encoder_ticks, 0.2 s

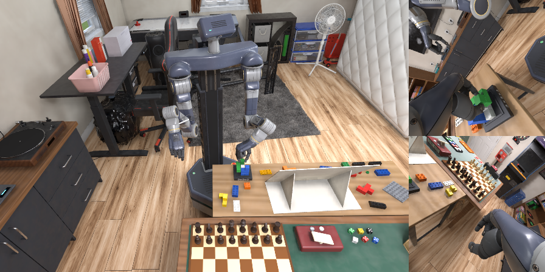R joints -6 12 34 131 11 -108 -23, 380 -283 162, 0 0 -100, 100 0 0, 16, tips 15 25 124, 15 69 125, 7 43 74, -10 40 66, -21 39 60. L joints -8 20 2 97 41 -104 -90, 430 42 86, 26 -10 -96, 29 96 -2, 8, tips 15 -31 124, 15 -63 125, 7 -45 63, -10 -42 56, -22 -42 51. Torso joints 561. Base. Camera 1274 -323 1021, -76 14 -64, 23 97 -5
1978,2186,2431,3542,2170,816,1791,16,15,25,124,15,69,125,7,43,74,-10,40,66,-21,39,60,1953,2279,2065,3150,2516,863,1020,8,15,-31,124,15,-63,125,7,-45,63,-10,-42,56,-22,-42,51,561,0,0,2048

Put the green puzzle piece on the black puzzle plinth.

1978,2186,2431,3542,2170,816,1791,16,15,25,124,15,69,125,7,43,75,-10,40,66,-21,39,60,1955,2270,2065,3135,2512,883,1007,0,16,-42,121,17,-52,122,7,-45,63,-10,-43,55,-21,-42,51,561,0,0,2048
